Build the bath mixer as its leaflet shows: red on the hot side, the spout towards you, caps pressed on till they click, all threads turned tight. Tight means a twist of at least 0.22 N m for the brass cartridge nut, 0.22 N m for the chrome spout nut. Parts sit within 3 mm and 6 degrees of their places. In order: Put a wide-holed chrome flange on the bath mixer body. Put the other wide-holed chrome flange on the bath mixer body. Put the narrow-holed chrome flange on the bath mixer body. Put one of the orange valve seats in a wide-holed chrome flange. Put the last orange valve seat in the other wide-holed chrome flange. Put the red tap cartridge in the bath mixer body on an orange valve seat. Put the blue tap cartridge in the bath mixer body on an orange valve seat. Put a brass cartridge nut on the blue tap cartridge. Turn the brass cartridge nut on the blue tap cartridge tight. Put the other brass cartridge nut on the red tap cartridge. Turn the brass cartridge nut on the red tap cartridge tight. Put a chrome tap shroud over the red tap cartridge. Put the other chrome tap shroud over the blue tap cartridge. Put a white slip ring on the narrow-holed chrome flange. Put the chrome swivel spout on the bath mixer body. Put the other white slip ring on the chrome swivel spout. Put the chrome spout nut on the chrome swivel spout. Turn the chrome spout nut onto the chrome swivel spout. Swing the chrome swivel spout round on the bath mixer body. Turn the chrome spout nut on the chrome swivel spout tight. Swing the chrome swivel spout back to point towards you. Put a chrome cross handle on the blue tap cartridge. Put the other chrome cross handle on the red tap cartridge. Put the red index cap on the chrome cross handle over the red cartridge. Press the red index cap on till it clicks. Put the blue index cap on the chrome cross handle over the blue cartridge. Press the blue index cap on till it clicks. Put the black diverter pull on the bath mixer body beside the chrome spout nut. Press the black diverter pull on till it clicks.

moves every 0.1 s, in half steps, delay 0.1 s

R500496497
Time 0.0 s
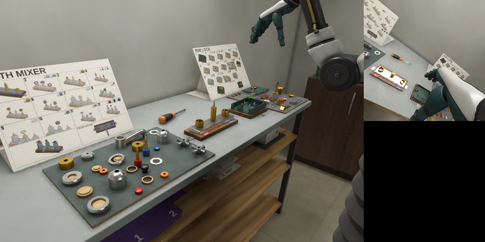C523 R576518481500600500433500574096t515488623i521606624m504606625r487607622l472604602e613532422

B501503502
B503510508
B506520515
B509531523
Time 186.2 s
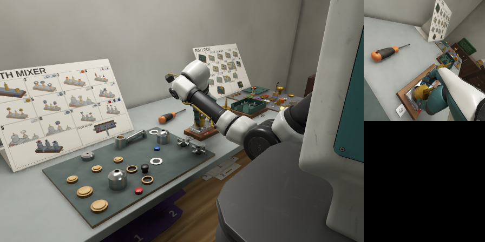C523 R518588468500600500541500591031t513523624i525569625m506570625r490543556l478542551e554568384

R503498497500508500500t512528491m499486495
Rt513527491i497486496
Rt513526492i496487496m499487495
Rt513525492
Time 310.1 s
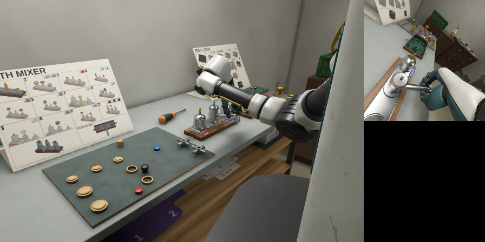C523 R547586471500600501580499560013t515543620i525569627m507574628r490542556l478542551e573553388

R489498480
hold
hold
hold
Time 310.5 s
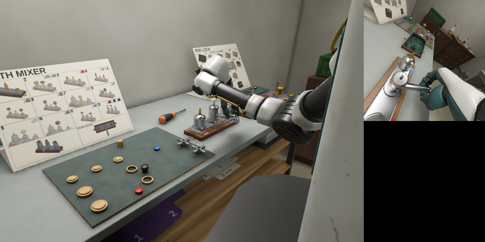C523 R547586470500600501582499558013t515543620i525569627m507574628r490543556l478542551e571554388

hold
hold
hold
R494498489497502500500
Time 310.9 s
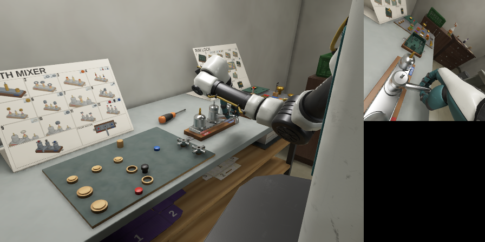C523 R546586469500600501582499557013t515542620i525569627m507573627r490543556l478542551e570554388

hold
hold
Ri497484495
Rt501509496
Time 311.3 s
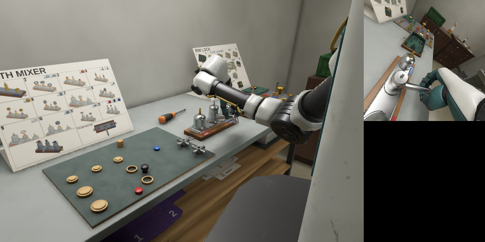C523 R546586469500600500582500557013t516541620i525568626m506571627r490543556l478542551e570554388

hold
Rt501510496m500484494
hold
R496498490500502500500
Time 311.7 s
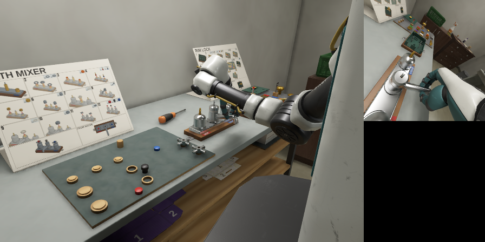C523 R546586469500600500582500557013t515541621i524567626m507570627r490543556l478542551e570554388

R493498490500506500500
R493498490499508501500
R491498489499508501500
R491498489500506500500
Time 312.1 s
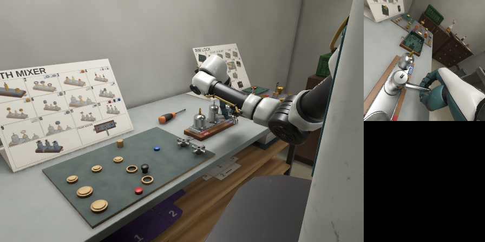C523 R546586469500600500585500553013t516541621i524567626m507570627r490543556l478542551e568554388

hold
hold
hold
R506498500t500506498i499493498m499492497
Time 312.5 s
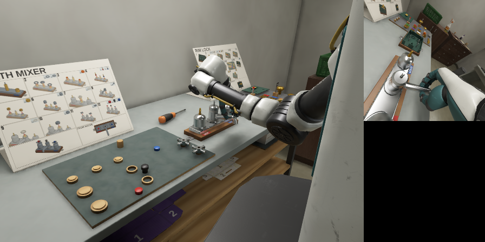C523 R545586468500600501586499552013t516541621i524567626m507570627r490543556l478542551e567554388

R514498508t499500500i500499500m500500501
R514498508t500499500i500503500m500503500
Rt501498500i500506500m500506500
Rm500504499
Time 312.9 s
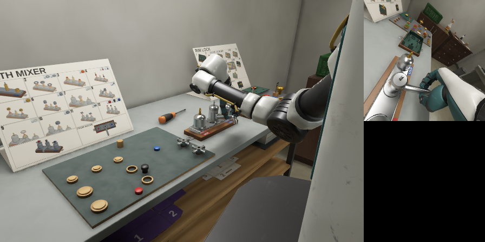C523 R546585469500600501585500552018t514536622i524568626m507571627r490543556l478542551e568553388

Rt501501499m500501500
hold
Rt502504498
R503494497t502505498
R503472497t502506498
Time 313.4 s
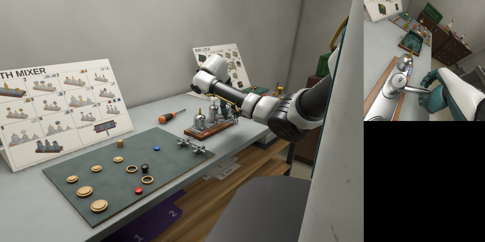C523 R547586470500600500585500552025t514533622i524572626m507574627r490543556l478542551e568553388

R500450497t501497501i500506500m500505499r500499502l500499501
R484440490500490500500t501490503i500505500m500504499r500497503l501497503
R466448480500480500500t500485504i500503500m499502499r500498506l501498505
R449466472500470500500t499488502m499499499r500499504
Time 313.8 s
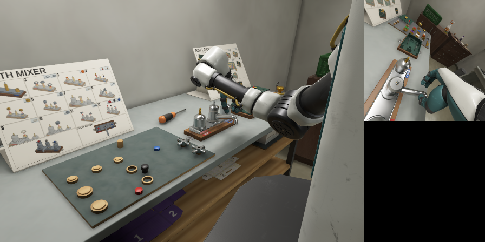C523 R546578469500600500584500554030t516531622i524576626m507577626r490541558l478540552e568551390

R439486465500464500500i500499500r500500503l500500502
R439498459500462500500t499496500r500500502l500500502
R442502456500462500500
R449502455500462500500r500500502l500500502
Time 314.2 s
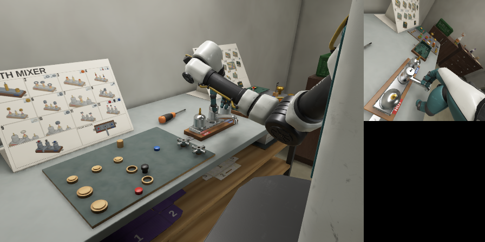C523 R534575463500600500568500573041t515520624i524576626m506576625r491540562l479539556e566555387

R453506451500460500500r500500502l500500502
R459512445500460500500
R463516441500460500500r500500502l501500502
R467522436499462501500
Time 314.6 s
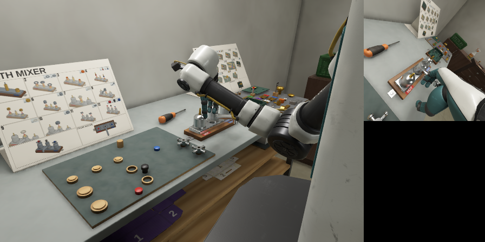C523 R524577453500600501545499589042t515519624i524576626m506576625r491540565l478539559e567561381

R474526435499462501500
R480530435500464500500
R483530438500466500500
R489526446500472500500
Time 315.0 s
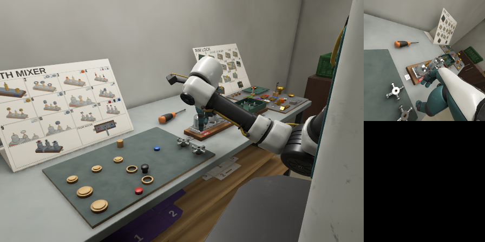C523 R518582440500600500518500598042t515519624i524576626m506576625r491540566l479539560e573568372

R491520458500478500500
R494514469499484501500
R496508479499490501500
hold
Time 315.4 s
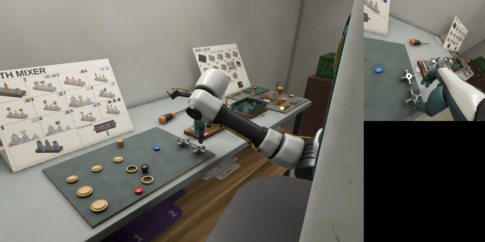C523 R516587431500600501502499600042t515519624i524576626m506576625r491540566l479539560e578571365

hold
hold
hold
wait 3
R496498499
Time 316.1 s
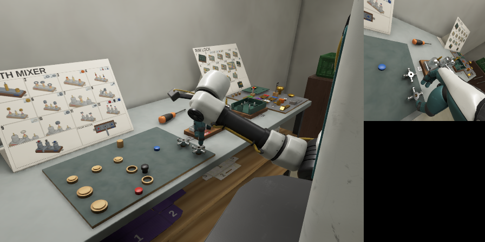C523 R516588429500600500499500600042t515519624i524576626m506576625r491540566l479539560e579571364

hold
hold
hold
R499512499
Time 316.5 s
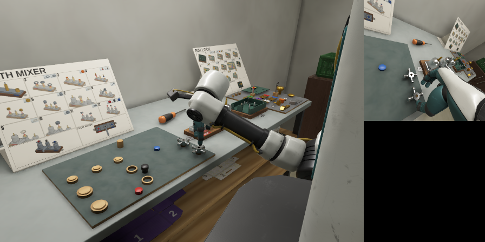C523 R515588429500600500499500600042t515519624i524576626m506576625r491540566l479539560e578572364

R496526499
R497532497
R497530497
R499524499
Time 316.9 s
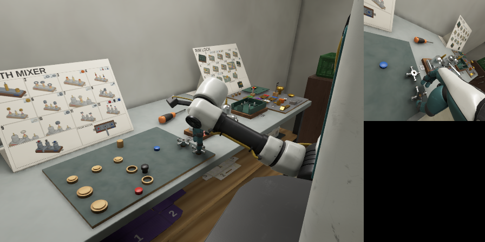C523 R515594429500600500499500600042t515519624i524576626m506576625r491540566l479539560e578573362

R499516499
R500506497
R500502497
hold
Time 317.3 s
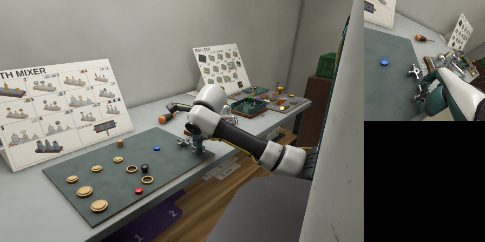C523 R515597429500600500499500600042t515519624i524576626m506576625r491540566l479539560e577574360

hold
Rt500505500i500493499m500495500
hold
Ri500494500m500495500
Rt500504500i500496500m500495500
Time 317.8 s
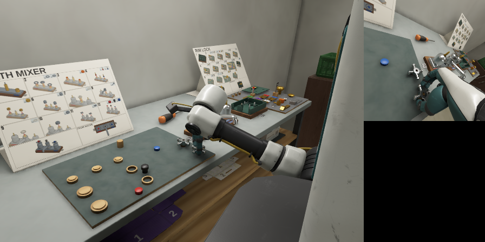C523 R515598429500600500499500600034t515522624i524571625m506572625r491540566l479539560e578574359

Ri500496500m500495500
Rt500504500i500499500m500495500
Rt501502499i499498499m500499499
Rt501506499i499496499m500498499r499500498l500500498
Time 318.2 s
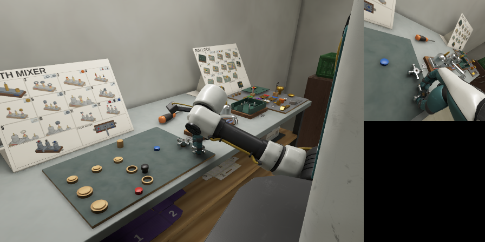C523 R515598429500600500499500600029t515524624i524568626m506568626r491540566l479539560e578574360

Rt501509498i499494499m500497498r500500497l500500497
Ri500495499
R500492497t501509498i500494499m499495499r500500497l501500497
R499474499r500500497
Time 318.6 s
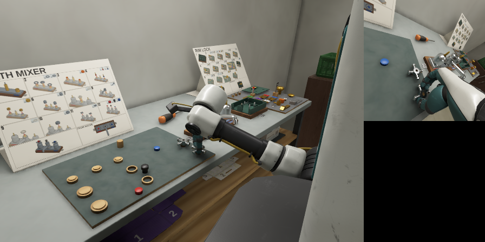C523 R515598429500600500499500600027t515526624i523567625m507568625r490540563l479539557e578574359

R499452504t500507499i500496499m499496499l501501498
R493434530r500500497l500500498
R490428558m500497499l500500498
R489432579t501509498m500497499r500501497l500500498
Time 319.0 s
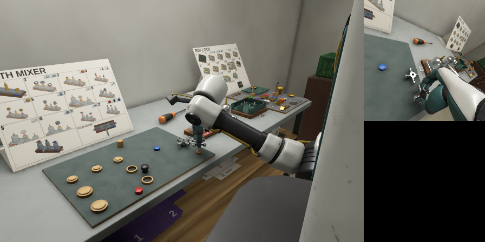C523 R514590432500600500499500600027t515525624i524566625m506567625r491540560l479540555e577571365

R490438586t501511497i500496499m500496498l500501498
R493442589t501512497i500495499
R500444591r499501499l500501499
R510446592t501510498m500495499r499501499l500501499
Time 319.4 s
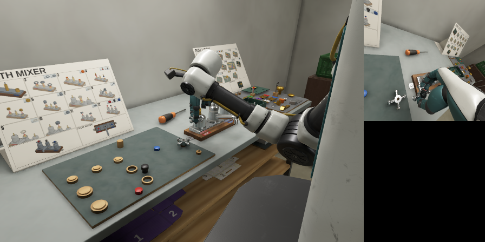C523 R513577450500600499499501600026t515526624i524566625m507567625r491541558l479540552e571562380

R519450592i499494499
R533456589
R544462589r500501499l500501499
R555466583
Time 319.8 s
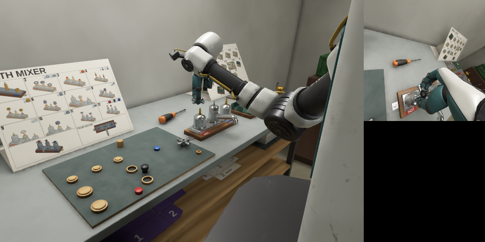C523 R516567470500600499499501600026t515526624i524566625m507567625r490542557l478541551e566551390

R565470576
R574472568
R581474561
R581478552
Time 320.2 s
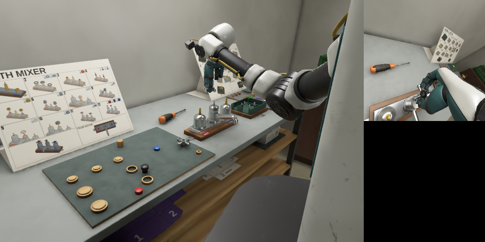C523 R530562488500600499499501600026t515526624i523566626m507567625r490542556l478542551e569541397

R574482542
R561490532
R547500521
R524510510
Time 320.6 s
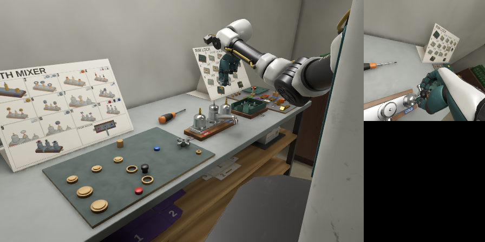C523 R545559498500600499499501600026t515526624i523566626m507567625r490542556l478542551e574533401

R508514500
hold
hold
hold
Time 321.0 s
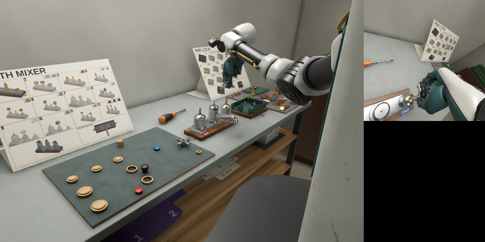C523 R548562500500600500499500600026t515526624i523566626m507567625r490542556l478542551e575533401

R501496496
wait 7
R501494493
hold
hold
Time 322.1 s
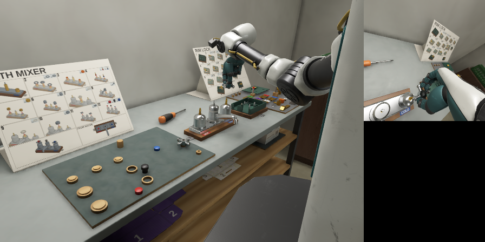C523 R548562499500600500499500600026t515526624i523566626m507567625r490542556l478542551e575533400

hold
R501516496500504500500
R503536497499510501500
R500546497499510501500
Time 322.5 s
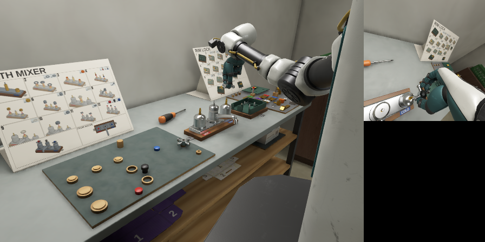C523 R549563499500600500500500600026t515526624i523566626m507567625r490542556l478542551e575534400

R500540497500508503500
R501528496500506503500
R501518496500504500500
R500516494
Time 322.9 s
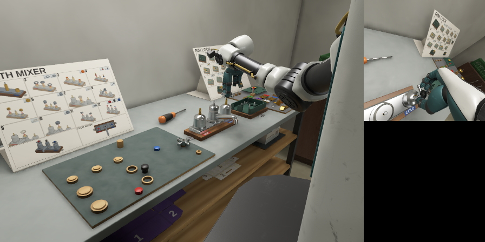C523 R549572500498600499507501600026t515526624i523566626m507567625r490542556l478542551e574537399

R499518496
R501518496
R501518496
R501510496
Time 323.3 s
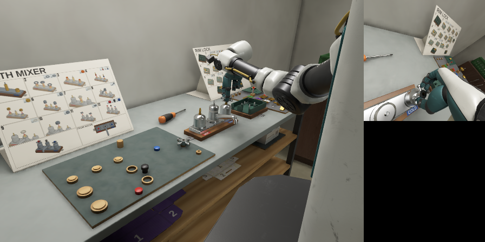C523 R548577500498600499507501600026t515526624i523566626m507567625r490542556l478542551e572538398

Rt501508498i500497499m499496499
Rt500503500i500499500m500499500
Rt500499500i500501500m500501500
Rt500497500i500503500m500503500
